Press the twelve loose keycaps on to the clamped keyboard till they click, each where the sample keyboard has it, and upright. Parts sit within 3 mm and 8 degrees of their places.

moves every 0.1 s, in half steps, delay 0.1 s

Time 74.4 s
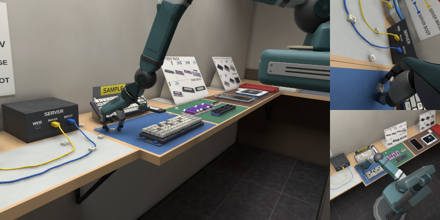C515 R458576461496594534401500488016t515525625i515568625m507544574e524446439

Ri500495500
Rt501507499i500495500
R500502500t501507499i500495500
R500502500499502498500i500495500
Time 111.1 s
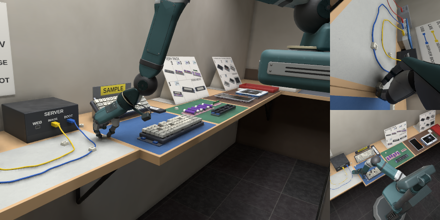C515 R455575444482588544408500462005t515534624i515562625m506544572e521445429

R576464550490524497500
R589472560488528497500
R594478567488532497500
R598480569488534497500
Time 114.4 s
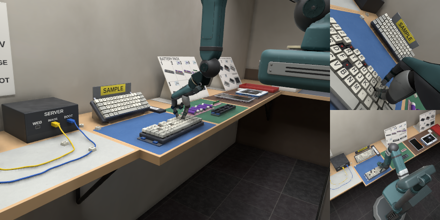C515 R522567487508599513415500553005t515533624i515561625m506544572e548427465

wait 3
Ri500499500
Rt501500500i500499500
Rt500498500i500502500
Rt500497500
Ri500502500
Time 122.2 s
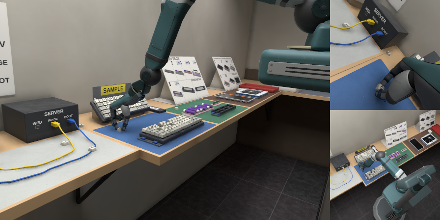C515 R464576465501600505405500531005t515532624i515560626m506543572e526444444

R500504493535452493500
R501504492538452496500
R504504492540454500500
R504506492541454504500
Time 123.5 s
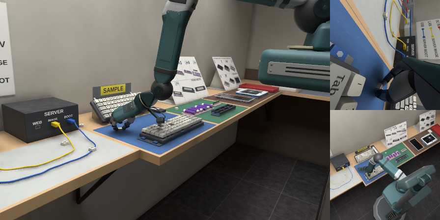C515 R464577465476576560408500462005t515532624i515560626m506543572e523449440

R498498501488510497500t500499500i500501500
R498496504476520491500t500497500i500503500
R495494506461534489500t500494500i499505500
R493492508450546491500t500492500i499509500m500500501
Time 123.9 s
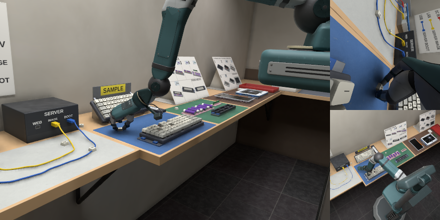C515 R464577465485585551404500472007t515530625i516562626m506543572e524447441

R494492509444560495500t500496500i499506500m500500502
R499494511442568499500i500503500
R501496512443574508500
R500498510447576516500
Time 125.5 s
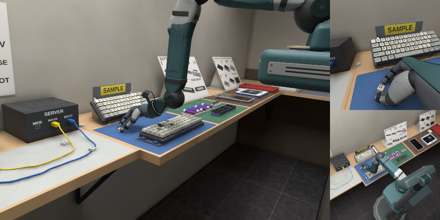C515 R465577466433569473463500593015t515525625i515568626m506543574e525455449

hold
R500502500500500500500t500506500i500494500
R502502499498502504500i500496500
R503502500498504507500i500496500
R503500500t499505500i500494500
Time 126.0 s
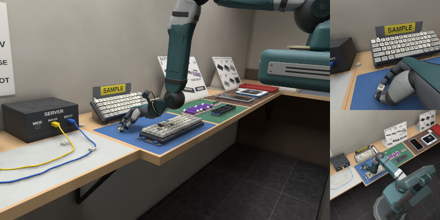C515 R465577466432568473463500593010t516529625i515564626m506543574e525456449

Rt499505500i500495500
Rt499505500i501495500
Rt499502499
Rm500500499
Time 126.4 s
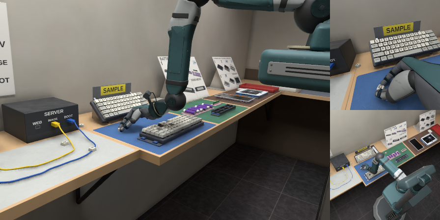C515 R466577466431567473464500593004t516533625i515561626m506543574e524457449

R500500500500498497500t500502499i500497499
R498500501505492486500i500498499m500500498
R496498501511484474500
R493496500519474463500
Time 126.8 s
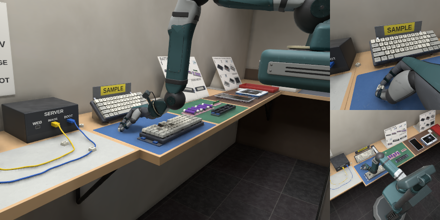C515 R466577466434570473462500593004t516533625i516560626m506543573e525455449

R490496500524464456500
R492496499529458455500
R493498498530454460500
R493498498530450464500
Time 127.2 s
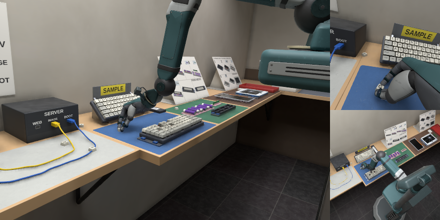C515 R465577466465590475441499580004t517533625i516560626m507543572e526447448

R492500496533448470500
R494500495533446474500
R495500494534444479500
R495500494536444485500t497502499
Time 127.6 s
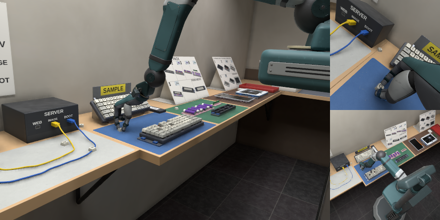C515 R465576466491599488417500556004t517533625i516560626m507543572e527444446

R497502492537444489500
R498502491538446491500
R501504492536450495500t500502500
R502504493530462497500
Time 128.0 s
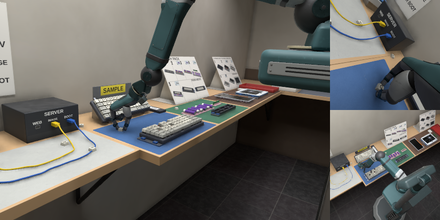C515 R465576466502599514402500518004t514533624i516560626m507543572e526443443

R504500495520474500500
R520480497508492501500
R541456501496508501500
R572446502486522501500t502502499
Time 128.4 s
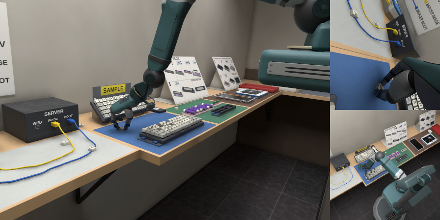C515 R466575465498594534400500493004t514532625i516560626m507543572e526442442

R598452503480532500500
R615460505478538501500
R623464506477542503500
R623470506476544505500
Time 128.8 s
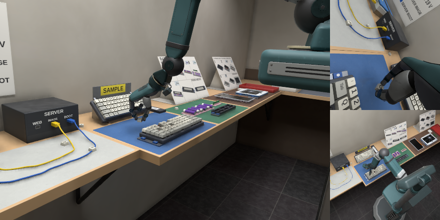C515 R486565465502598521401499514004t516532624i516560626m507543572e534427444

R614480508479544506500
R589498508484536505500
R560514507490524503500
R531514504496512501500
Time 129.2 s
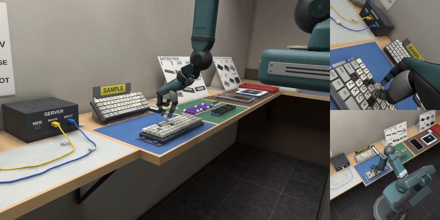C515 R509560465502600506410499543004t516532624i516560626m507543572e542420449

R511506504
R504500502499502498500
R501500502
R500500500500500500500
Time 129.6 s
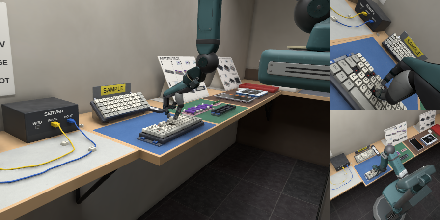C515 R513562465502600503412500548004t516532624i516560626m507543572e542421451

hold
R500500500
R501502502500502500500
R501510504495508504500
R499518506492514506500
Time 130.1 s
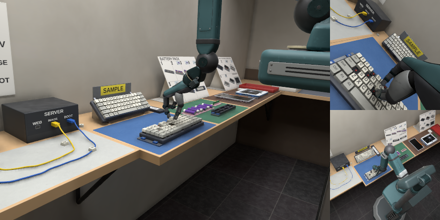C515 R513562466502600503412500548004t516532624i516560626m507543572e542422451

R499524506494512505500
R501524504497506502500
R501514502
R500504500
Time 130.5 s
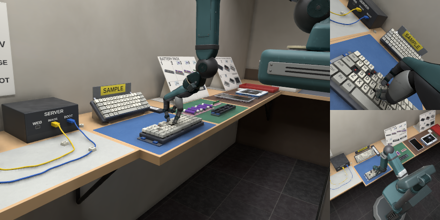C515 R513567466499600499416500555004t516532624i516560626m507543572e540426453

hold
hold
Rt500501500i500499500
Rt500501500i500501500
Rt500498500i500502500
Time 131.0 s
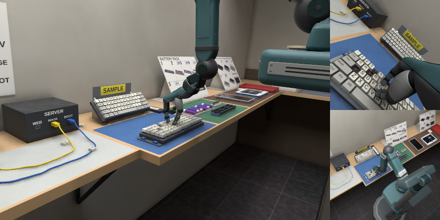C515 R513567466499600499417500555005t516532624i516560626m507543572e540427454

Rt500496500i500504500
hold
Rt500499500
hold
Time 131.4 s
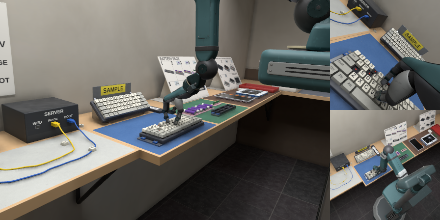C515 R513567466499600499417500555010t516529624i516564626m507543572e540427454

hold
R500498500
R500494500
R500492500m500500501
Rt499499500
Ri499501500m500500502
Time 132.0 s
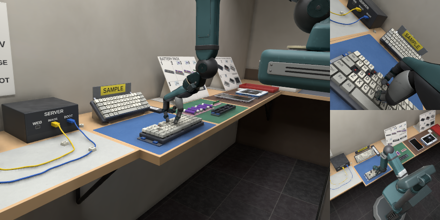C515 R513567466499600499417500555009t516530624i516564626m507543572e540426453

hold
hold
R494496505506500508500
R486492508509500516500
R488496507509500516500
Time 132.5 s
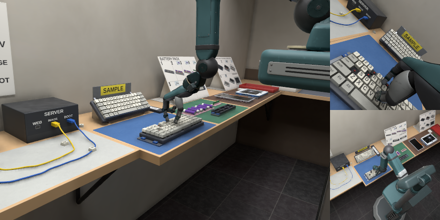C515 R512566467497600501416497555011t515529624i515565626m507543574e540426453

R491502504509500511500
R494508502505500506500
R497514502502500503500
R498518501
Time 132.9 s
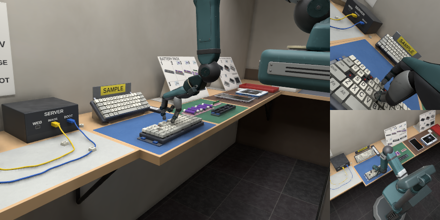C515 R509566468488599506417487554011t515529624i515565626m507543574e538430454

R500520500
R500520500
R498516501
R498498504
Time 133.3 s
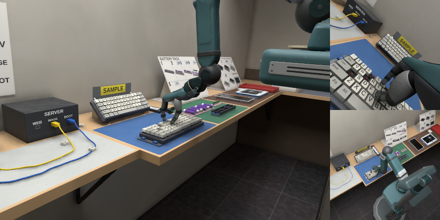C515 R510567468488599506417486554009t515530624i515565626m507543574e537431455

R498480504
R501480502
R502488499
hold
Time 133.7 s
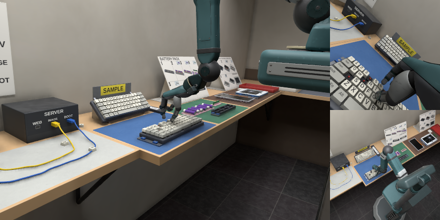C515 R509565468488599506417486554011t515529624i515565626m507543574e539428454

hold
R480486487491498492500t500497500i500503500
R460476470481498485500
R434482450479496489500
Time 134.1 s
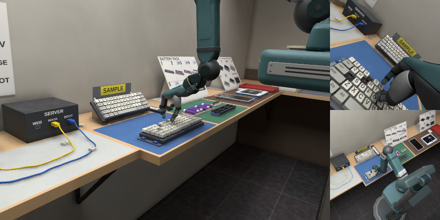C515 R508564467490599504417489554011t515528624i515565626m507543574e540426452

R416496430480496497500
R405506419484496505500
R402512414483496508500
R400514413484498509500
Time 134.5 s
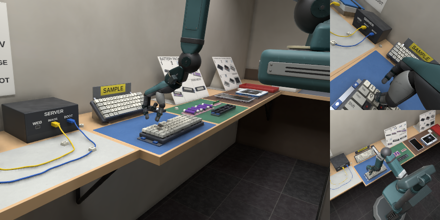C515 R492562453494599489415500552015t515526624i515568626m507543574e536423441

R403516413484498512500
R403516413484500512500
R404514415484500509500
R412516421484500509500
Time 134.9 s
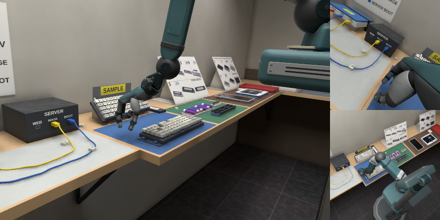C515 R471565435487597478414500551015t515526624i515568626m507543574e528431430

R422522431487500510500
R444530450490500507500
R464536467494500505500
R483536485
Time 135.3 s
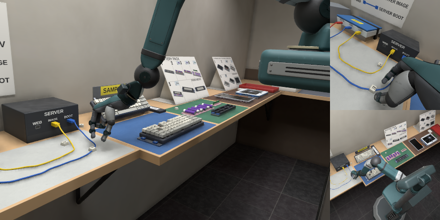C515 R454570420483593469414501551015t515526624i515568626m507543574e522440422

R495534496500500503500
R500520500
hold
R500502500
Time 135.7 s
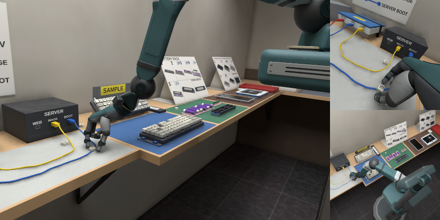C515 R452576418481593468414500551015t515526624i515568626m507543574e520446421

hold
Rt500505500i500494500
R500500500
R502500499t500506500i500493500
Rt500505500i501493500
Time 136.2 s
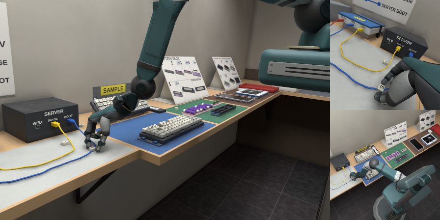C515 R452576418481593468414500551011t515528624i515564626m507543574e520447421

Rt500504500i501493500
Rt500505500i501493500
Rt500502499i500497498
Ri500498498m500500499
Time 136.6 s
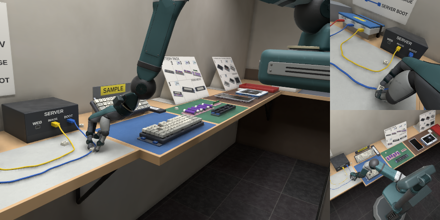C515 R452576418481593468414500551005t515531625i516558627m507543574e520446421

R504498502m500500498
R514482509500502500500
R529470518500504500500
R553478533500508500500
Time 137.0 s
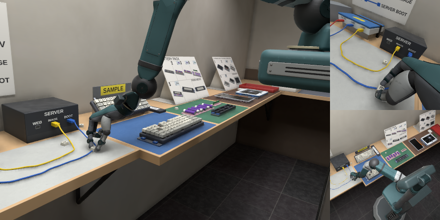C515 R453575419481593468414500552005t515531624i516559625m507544573e520445421

R568498543500510500500
R554518534500508500500
R530528520
R512522506508492494500
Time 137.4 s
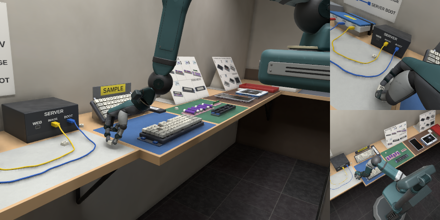C515 R465574426479593469418500557005t515531624i516559625m507544572e522441426

R500508500517478489500
R496500498526464485500
R495500496533456484500
R495500494536450488500
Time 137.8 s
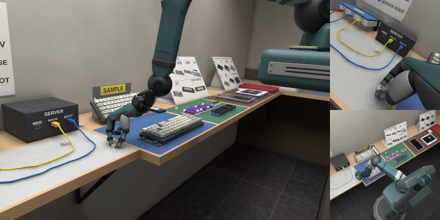C515 R466576427489597478410500544005t516531624i516559625m507544572e522441426

R497500492537448489500
R500500493538448494500
R501500492538448496500
R501502492538448501500
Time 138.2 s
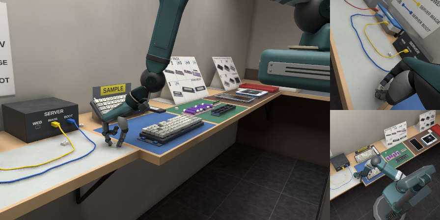C515 R466576427500600504400500507005t515531624i516559625m507544572e522440424

R503502490539448505500
R504504492540450510500
R505504494541452514500
R508504494541456517500
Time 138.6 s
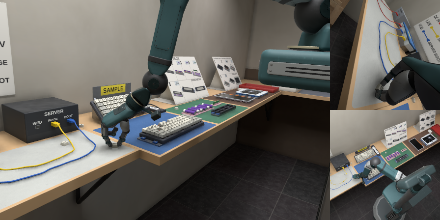C515 R466576426490595530405500468005t515531624i516558625m507544572e522441421

R508506494539460521500
R505506496530470520500
R504504499521482514500
R503502500512490509500
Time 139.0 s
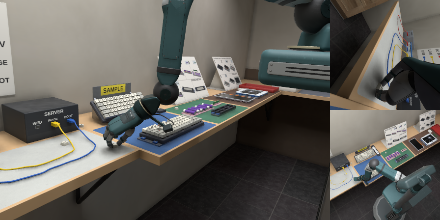C515 R467577426466581548418500442005t515531624i516559625m507544572e520445419

hold
hold
hold
Rt500501500i500499500
R500498500497502500500t501500500i500499500
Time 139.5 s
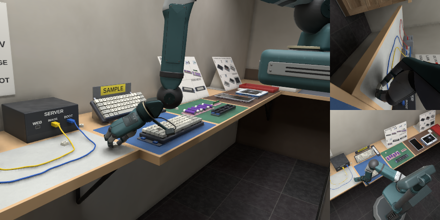C515 R467577426461576551421500439005t515531624i516559625m507544572e520446419

R498496501490510493500t500498500i500502500
R495494504479518486500t500496500i500504500
R494494505466532478500t500493500i500510500m500500501
R492492506455546477500t500496500i499508500
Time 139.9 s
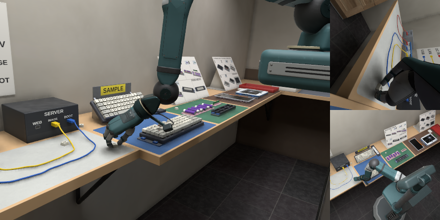C515 R467576426468582547417500444008t515529624i516560625m507544572e520444419

R493492508447560480500m500500502
R494494509445568484500
R496498511446572491500
R499498511447574500500
